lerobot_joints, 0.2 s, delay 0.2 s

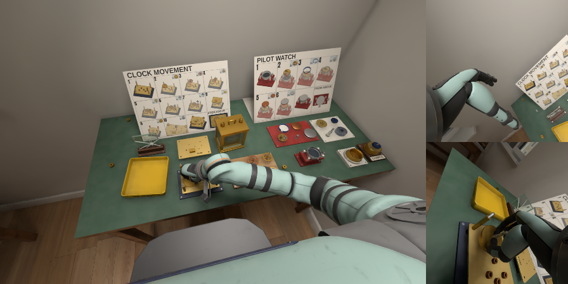R joints 25 26 -58 111 38 -70 41, 345 12 52, 6 5 -100, 64 77 8, 2, tips 15 28 90, 16 46 92, 6 37 53. L joints 111 62 -69 82 121 -107 79, 535 195 565, 0 0 -100, -100 0 0, 81, tips 13 10 103, 18 -89 104, 3 -90 105. Torso joints 380. Base. Head -12 53. Camera 74 -14 652, 57 -12 -81, -21 -98 0
{"right_j1.pos": 24.9, "right_j2.pos": 26.1, "right_j3.pos": -57.5, "right_j4.pos": 111.0, "right_j5.pos": 38.4, "right_j6.pos": -70.2, "right_j7.pos": 40.5, "right_grip.pos": 2, "right_thumb_x.pos": 15.2, "right_thumb_y.pos": 27.8, "right_thumb_z.pos": 90.5, "right_index_x.pos": 16.4, "right_index_y.pos": 46.4, "right_index_z.pos": 92.2, "right_middle_x.pos": 5.6, "right_middle_y.pos": 37.3, "right_middle_z.pos": 53.0, "left_j1.pos": 110.9, "left_j2.pos": 61.8, "left_j3.pos": -69.1, "left_j4.pos": 81.7, "left_j5.pos": 120.9, "left_j6.pos": -106.6, "left_j7.pos": 79.1, "left_grip.pos": 100, "left_thumb_x.pos": 12.7, "left_thumb_y.pos": 10.3, "left_thumb_z.pos": 103.3, "left_index_x.pos": 17.8, "left_index_y.pos": -89.0, "left_index_z.pos": 104.3, "left_middle_x.pos": 3.4, "left_middle_y.pos": -89.5, "left_middle_z.pos": 105.3, "t1.pos": 380.2, "forward.pos": 0.0, "left.pos": 0.0, "turn_left.pos": 0.0, "pan.pos": -11.9, "tilt.pos": 53.4}

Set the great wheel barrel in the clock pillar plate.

{"right_j1.pos": 24.9, "right_j2.pos": 26.1, "right_j3.pos": -57.6, "right_j4.pos": 111.0, "right_j5.pos": 38.3, "right_j6.pos": -70.2, "right_j7.pos": 40.6, "right_grip.pos": 9, "right_thumb_x.pos": 14.9, "right_thumb_y.pos": 23.5, "right_thumb_z.pos": 90.5, "right_index_x.pos": 16.5, "right_index_y.pos": 51.4, "right_index_z.pos": 92.2, "right_middle_x.pos": 5.6, "right_middle_y.pos": 37.4, "right_middle_z.pos": 53.0, "left_j1.pos": 110.9, "left_j2.pos": 61.8, "left_j3.pos": -69.1, "left_j4.pos": 81.6, "left_j5.pos": 120.9, "left_j6.pos": -106.6, "left_j7.pos": 79.1, "left_grip.pos": 100, "left_thumb_x.pos": 12.7, "left_thumb_y.pos": 10.3, "left_thumb_z.pos": 103.3, "left_index_x.pos": 17.8, "left_index_y.pos": -89.0, "left_index_z.pos": 104.3, "left_middle_x.pos": 3.4, "left_middle_y.pos": -89.5, "left_middle_z.pos": 105.2, "t1.pos": 380.1, "forward.pos": 0.2, "left.pos": 0.0, "turn_left.pos": 0.0, "pan.pos": -11.9, "tilt.pos": 53.3}
